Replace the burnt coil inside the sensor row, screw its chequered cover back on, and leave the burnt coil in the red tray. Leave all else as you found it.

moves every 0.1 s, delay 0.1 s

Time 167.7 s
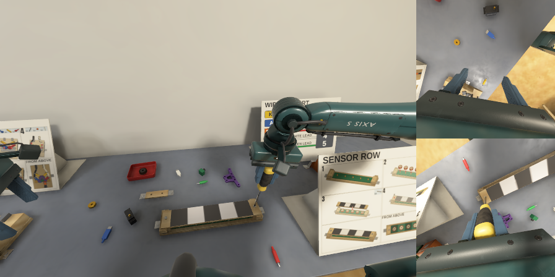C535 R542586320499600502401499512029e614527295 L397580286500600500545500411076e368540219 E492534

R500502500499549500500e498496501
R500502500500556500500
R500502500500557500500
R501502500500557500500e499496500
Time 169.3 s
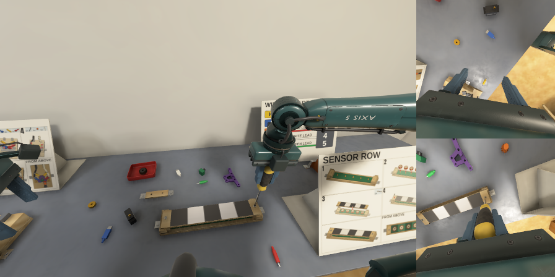C535 R542586319499600498600501494029e612521294 L397580286500600500545500411076e368540219 E492534

R500502500500557499500
R500502501500557499500e498494499
R501502501500558500500
R501502500500558500500
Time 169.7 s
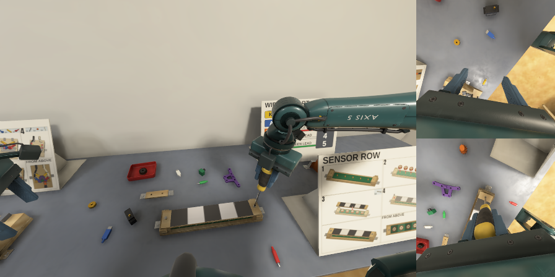C535 R542586319498600499554500416029e612518293 L397580286500600500545500411076e368540219 E492534

R501502500500554500500e498493498
R500502501499535499500
hold
R501502500
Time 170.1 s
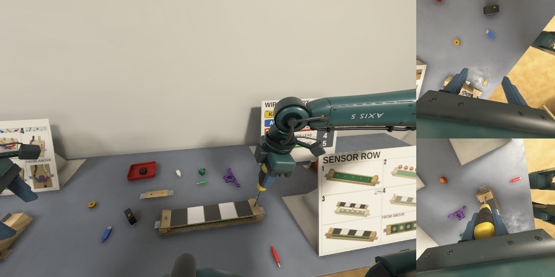C535 R542586319498600500496500400029e612516293 L397580286500600500545500411076e368540219 E492534

hold
hold
R501498500
R501495500500497500500
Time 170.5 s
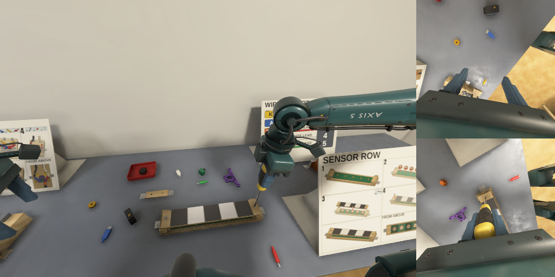C535 R542586319498600500496500400029e612516293 L397580286500600500545500411076e368540219 E492534

R501495500500478499500
R500498500501456499500
R500500500501445500500
R500500499500444500500e501504501
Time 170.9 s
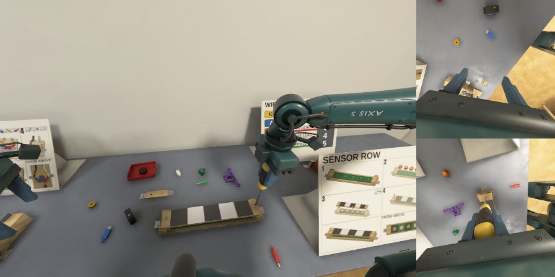C535 R542584319498600500537500407029e612518293 L397580286500600500545500411076e368540219 E492534

R500499499500444500500
R500500500500443500500
R500500500500443500500e499504503
R500500500500443500500
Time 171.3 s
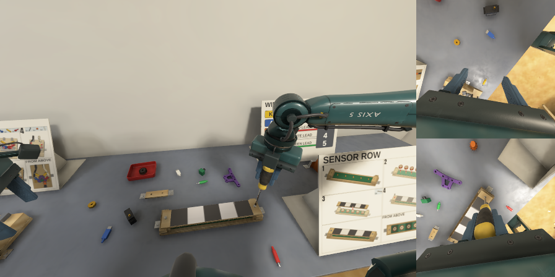C535 R542584319499600498594500465029e612520294 L397580286500600500545500411076e368540219 E492534

R500500500501443500500
R500500500501443500500e501504501
R500500500500443500500
R500500500500443500500
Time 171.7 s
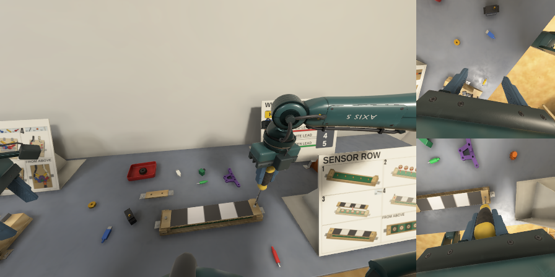C535 R542584319500600499589500546029e612522295 L397580286500600500545500411076e368540219 E492534

R500500500500444500500e500503501
R501499500501444500500
R500499500501443500500
R500500500500443500500e500504501
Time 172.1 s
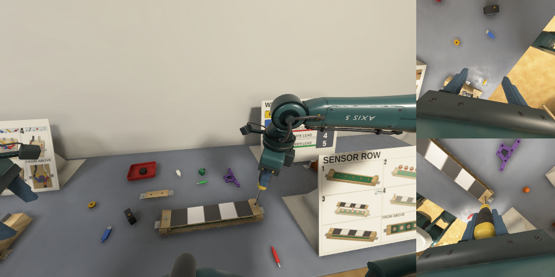C535 R542584319501600500526499596029e613524295 L397580286500600500545500411076e368540219 E492534

R500501501500443499500
R500500501500444500500
R500500500500444500500e502503499
R500499500500443500500
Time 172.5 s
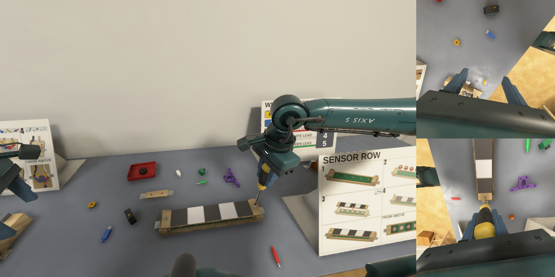C535 R542584319501600501447499585029e613525295 L397580286500600500545500411076e368540219 E492534

R499499500500443500500
R499500500500446500500e501503500
R500500500501459500500
R500500500501474500500
